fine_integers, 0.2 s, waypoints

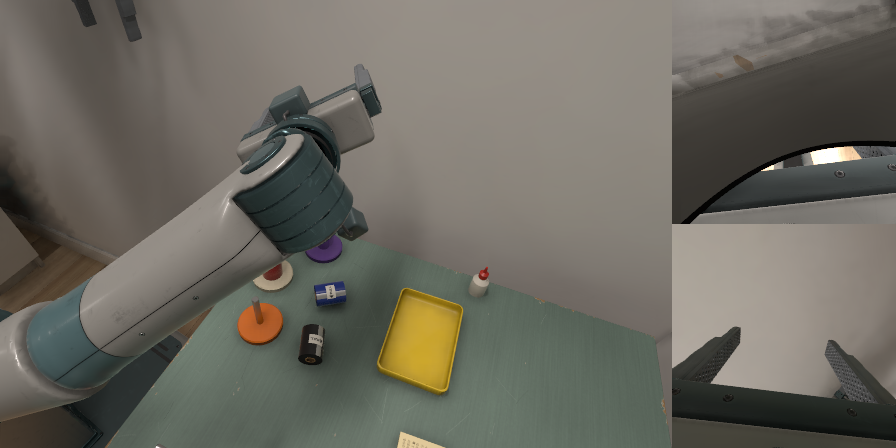R 368 -557 1180, 84 50 -21, -54 73 -43, 121. L 442 -23 1147, 0 0 -100, 0 -100 0, 128. Camera -24 -827 1426, 61 36 -71, 53 -85 2
36811,-55740,117980,-8440,15662,575,12080,44154,-2263,114662,-31397,5,31,12800

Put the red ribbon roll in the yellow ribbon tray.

36399,-54538,114930,-10566,16256,46,11780,44151,-2265,114671,-31405,8,17,12800
